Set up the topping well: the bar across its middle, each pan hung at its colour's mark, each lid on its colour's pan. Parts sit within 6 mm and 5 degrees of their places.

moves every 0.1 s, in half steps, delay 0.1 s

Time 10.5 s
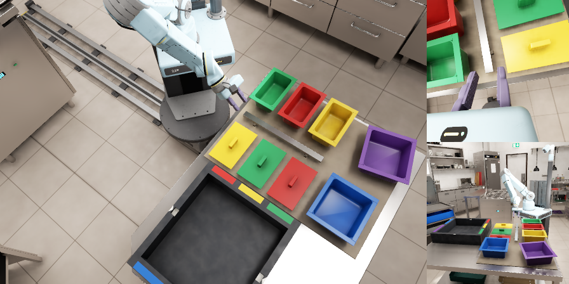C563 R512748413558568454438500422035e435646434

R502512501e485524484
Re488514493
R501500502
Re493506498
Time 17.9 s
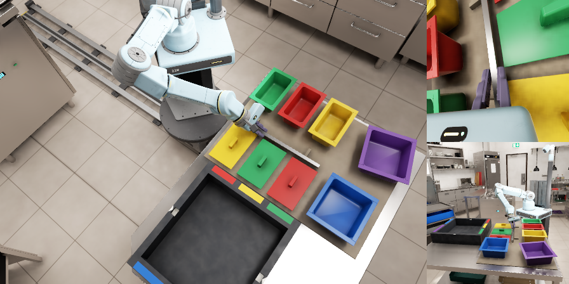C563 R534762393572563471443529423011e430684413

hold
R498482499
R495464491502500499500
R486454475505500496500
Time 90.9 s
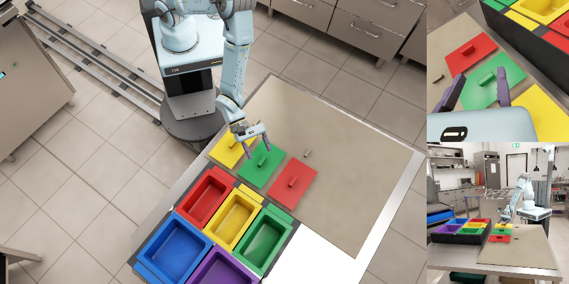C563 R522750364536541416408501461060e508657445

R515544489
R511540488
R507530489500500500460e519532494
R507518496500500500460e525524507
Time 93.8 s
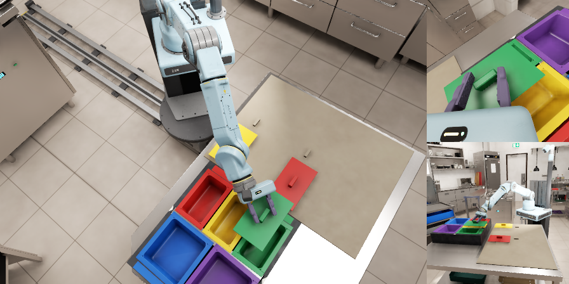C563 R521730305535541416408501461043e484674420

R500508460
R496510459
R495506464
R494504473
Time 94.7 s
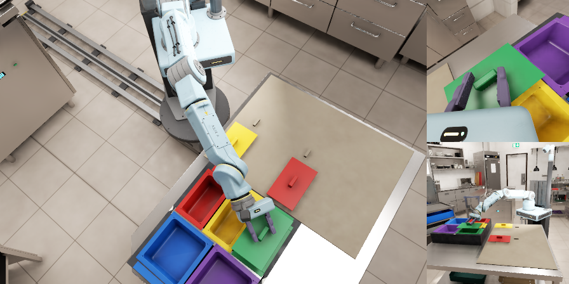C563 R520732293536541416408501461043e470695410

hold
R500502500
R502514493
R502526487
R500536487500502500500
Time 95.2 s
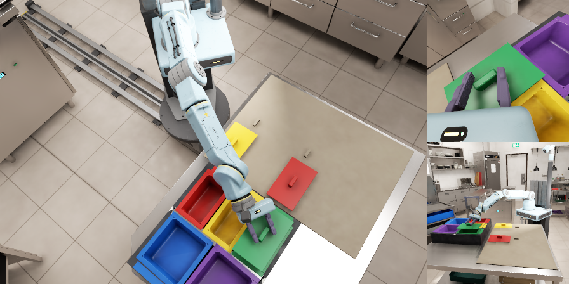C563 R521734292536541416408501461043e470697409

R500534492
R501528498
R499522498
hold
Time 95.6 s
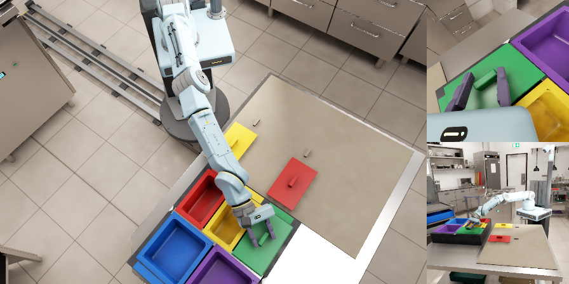C563 R521740291535541416408501462043e472706408

hold
hold
R498500501500500500510
hold
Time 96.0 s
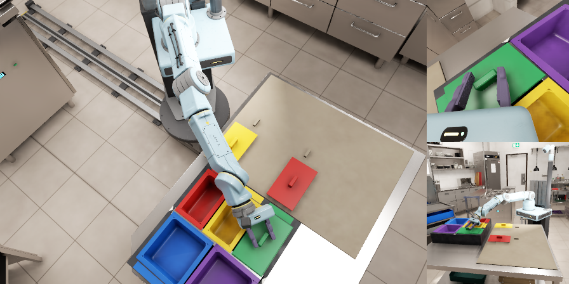C563 R521741291535541416408501462044e472707408

hold
hold
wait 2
R498482499
R496462501
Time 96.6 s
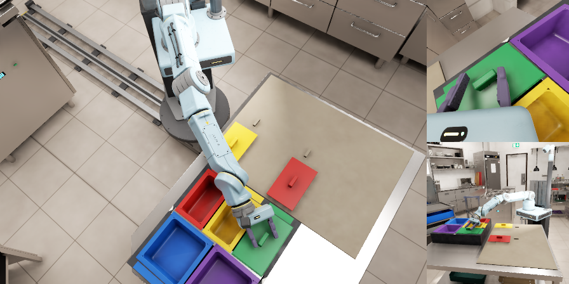C563 R520741291535541416408501462054e472707408

R495456518500496500500
R496466537502492501500
R491482553505490503500
R486494563505490503500
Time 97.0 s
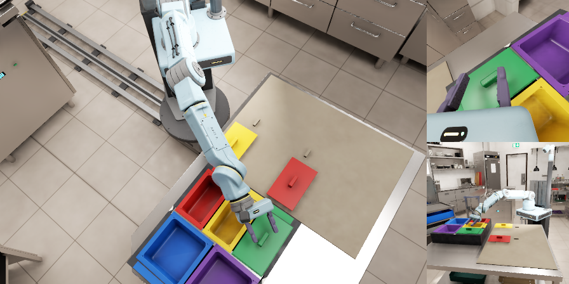C563 R520733296538542418409501458054e468688411

R481500568506490505504e504402534
R478500580506486506500
R476504593508484506505
R477504603508482506500
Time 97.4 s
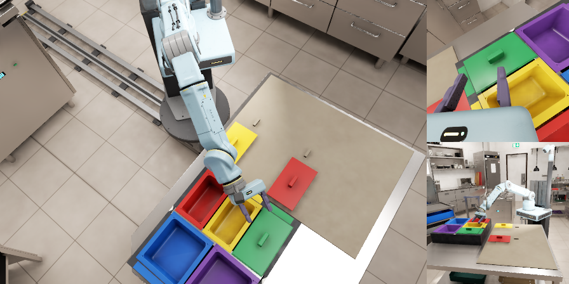C563 R516733310543546422413500451058e468672417

R477508609508480506500
R475514612508480506500
R477520609509480508500
R479526609509480508500e468454531
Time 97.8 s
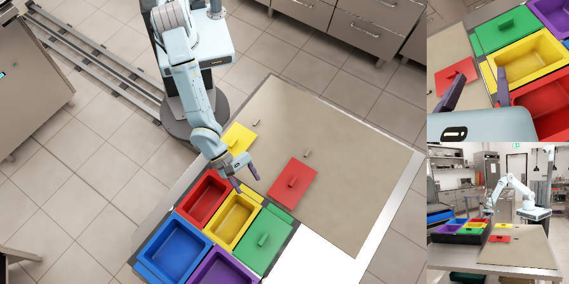C563 R509735336552553433421499438059e463652428

R476530608510480505500
R478536607510480505500
R480540606508480506500
R481538598506482506500
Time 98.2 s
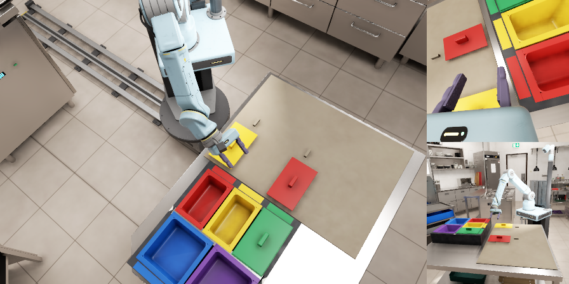C563 R504741357558558443429500429059e458646432

R480538594506482506500
R486530571506486505500
R492522548505490503500
R497514526502494501500
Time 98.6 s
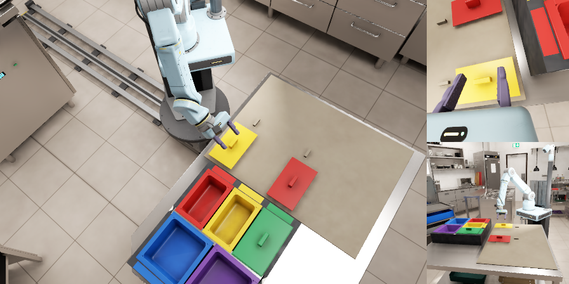C563 R500748376561563452438501422059e456643435

R499506511
R501502502
hold
hold
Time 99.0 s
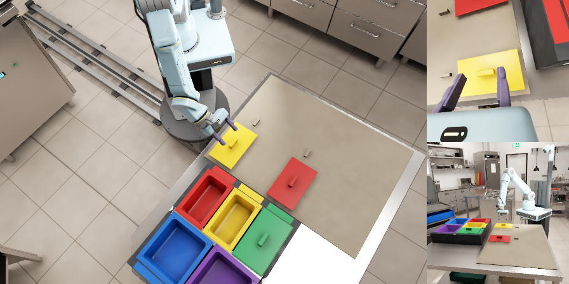C563 R499749379562564454440501420059e455643435

R506518505
R509534508501498502500
R514544504e511530474
R515544500
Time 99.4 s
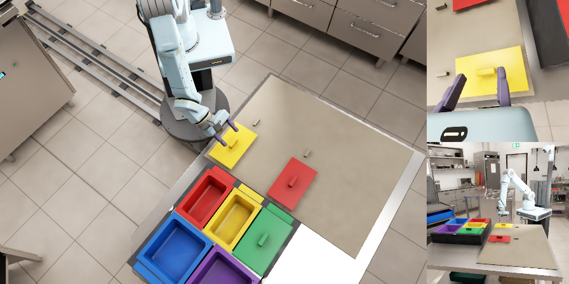C563 R500754380562564455441501420059e457645433

R511540497
R509530495500500500460
R509516502500500500460
R508506506500500500460
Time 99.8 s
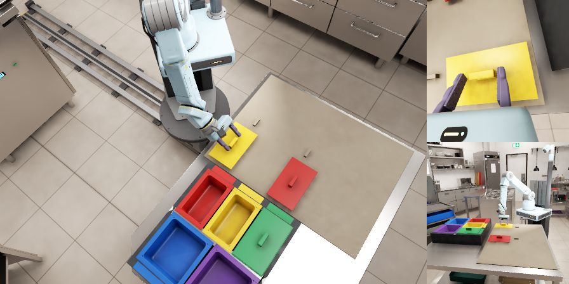C563 R503762380562564455441501420055e459652427

R504500507500500500460
R501500502500500500490
R500500500500500500490
R500500500500500500490
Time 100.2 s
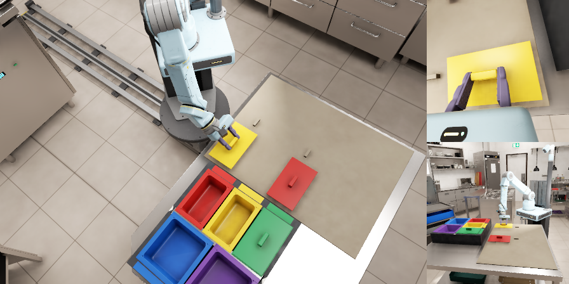C563 R504762381562564455441501420043e460652427

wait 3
R499478498
R500452494
R500426487
R499410477
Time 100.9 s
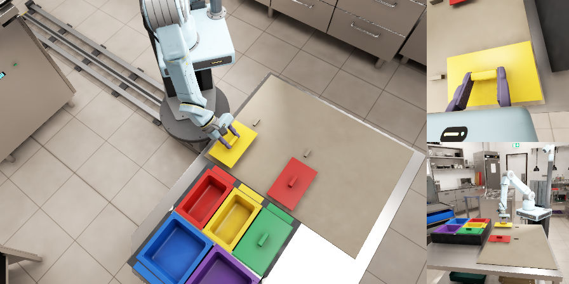C563 R504757380562564455441501420043e459649430

R497402463e461450545
R497406449
R496430424
R496458405
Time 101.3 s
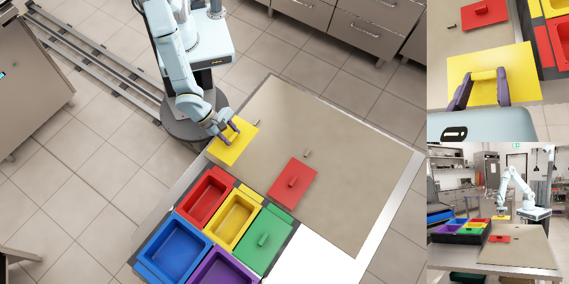C563 R503737372562565455441501419043e452639439

R495484395
R497494392
R498498390
R496502390
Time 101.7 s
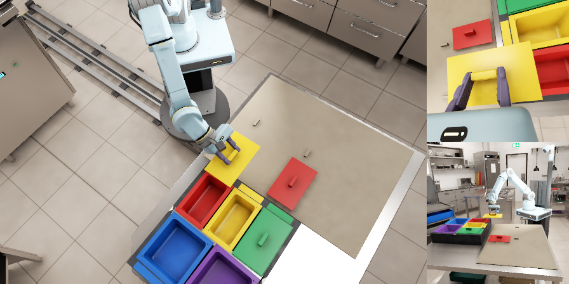C563 R502732350562565455441501420043e452646432

R496502390
R497502394
R499502406
R500506416
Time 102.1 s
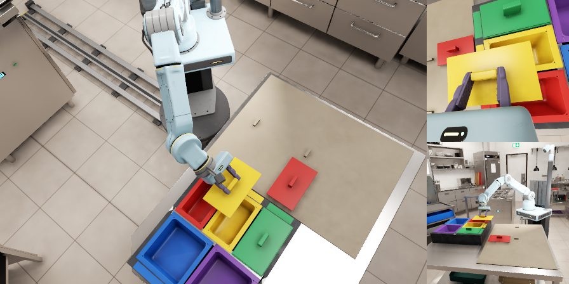C563 R501732327561565455440501420043e459661421

R501508433
R501510449
R499508469
hold
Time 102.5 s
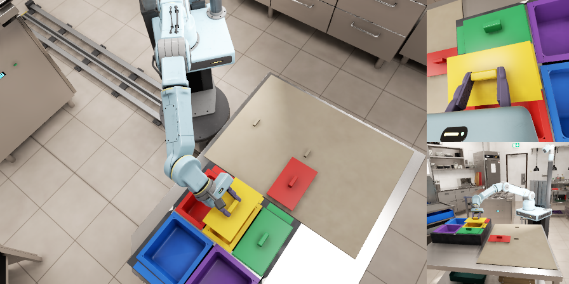C563 R501733312561565455440501420043e463678413

R499502496
hold
hold
hold
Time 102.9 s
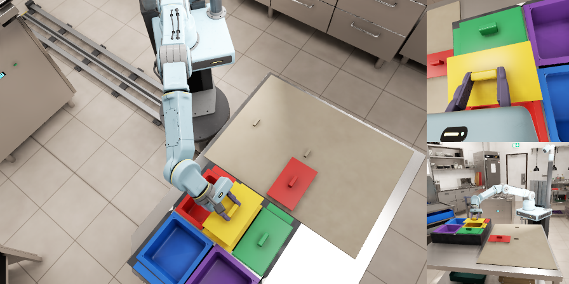C563 R501734310561564454440501420043e463682412

hold
R500512492
R500526485
R498538486
R498536492
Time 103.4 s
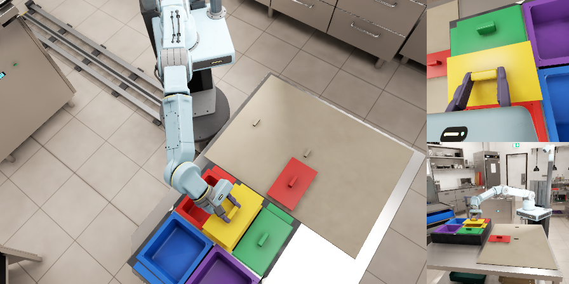C563 R500738308562564455440501420043e463688410

R499528498
R502520499
R500510500
hold
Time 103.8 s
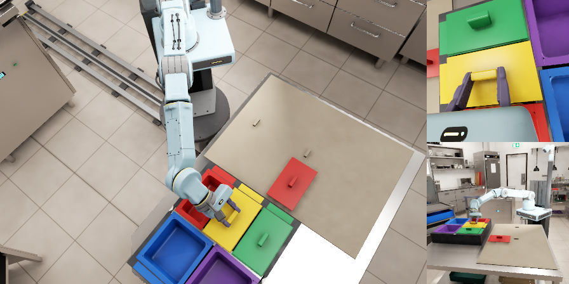C563 R500743307561564454440501420043e463691409

hold
hold
R500500500500500500511
hold
hold
